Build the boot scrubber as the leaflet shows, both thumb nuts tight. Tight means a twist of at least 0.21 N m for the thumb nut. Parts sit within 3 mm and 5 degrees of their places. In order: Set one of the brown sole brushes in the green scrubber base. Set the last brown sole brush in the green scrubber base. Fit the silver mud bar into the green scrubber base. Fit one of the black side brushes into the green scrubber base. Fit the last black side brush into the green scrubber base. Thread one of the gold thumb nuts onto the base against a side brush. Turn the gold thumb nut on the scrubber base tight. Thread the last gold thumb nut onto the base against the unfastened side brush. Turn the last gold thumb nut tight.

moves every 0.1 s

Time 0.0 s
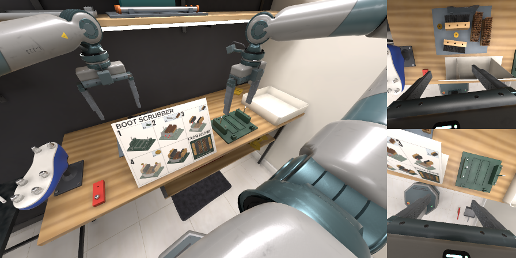C544 R546576366500600500582500557128e620498324 L427575355500600500582500557128e387520281

R500499498500500500460 L500499498
R500499498500500500460 L496497490
R500499499500500500460 L491493477
R500499499500500500468 L485490462
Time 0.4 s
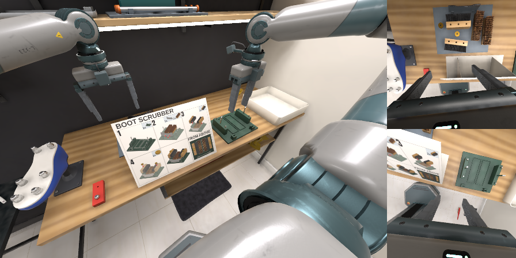C544 R546576365500600500582500557057e620498324 L425574352500600500582500557128e385519279

R499498498 L480489449
L477491442
L475495438
L475498437
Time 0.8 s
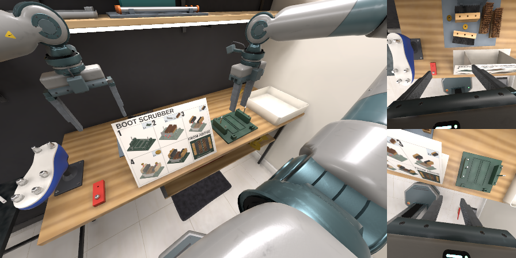C544 R546576366500600500582500557056e620498325 L418572335500600501582500557128e372518267

L475501436e461501451
L475503436
L475504436
L475504435
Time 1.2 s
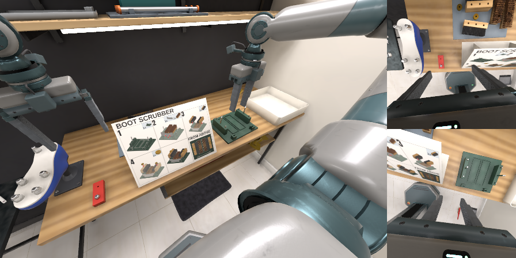C544 R546576366500600500582500557056e620498325 L411573315500600501582500557128e360518251

L475504436
L475504436e473507444
L475504437e476507443
L478504444
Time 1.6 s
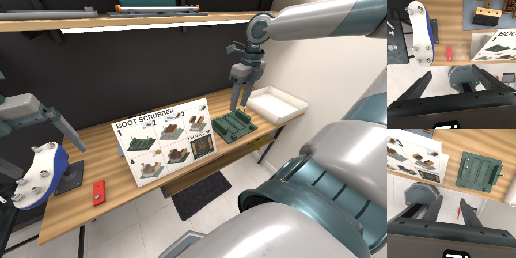C544 R546576366500600500582500557056e620498325 L403574296500600501582500557128e351520233

L482503454
L488502469
hold
L498500492
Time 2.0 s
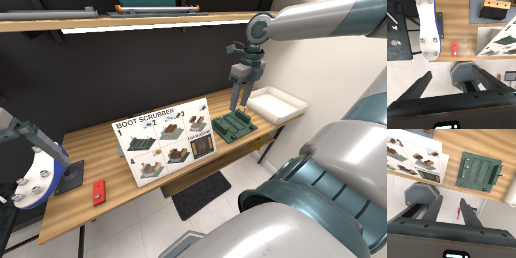C544 R546576366500600500582500557056e620498325 L399575287500600500582500557128e347522222

hold
hold
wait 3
R500498498 L500499498
R501498497
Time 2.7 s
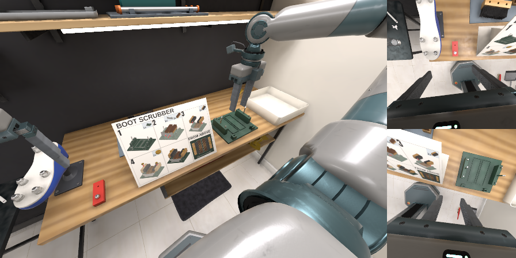C544 R546576366500600500582500557056e620498325 L399575286500600500582500557128e347522221

L500498497
hold
hold
hold
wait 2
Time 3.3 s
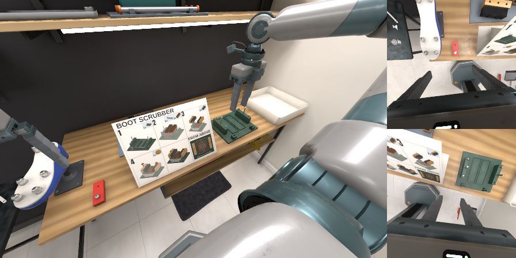C544 R546576365500600500582500557056e621498325 L399575286500600500582500557128e347522221

R501499499
R502498500501501500500
R505498502
R508497503501502500500
R511497505501502500500
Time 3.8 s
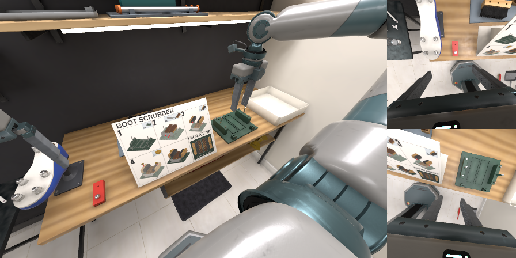C544 R548575366500600500583500556056e622499324 L399575286500600500582500557128e347522221

R513497506502503501500e507503494 L500500499
R516497507502503501500e508504493
R518498507502503501500e509505492
R520498508502504500500
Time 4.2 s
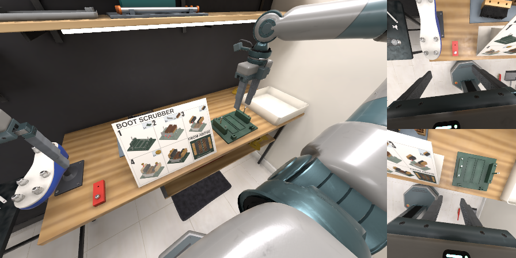C544 R552575369499600502584500554056e625501322 L399575286500600500582500557128e347523221

R523498510502504500500
R525498511502505501500
R527499510502505501500
R528500510502505501500
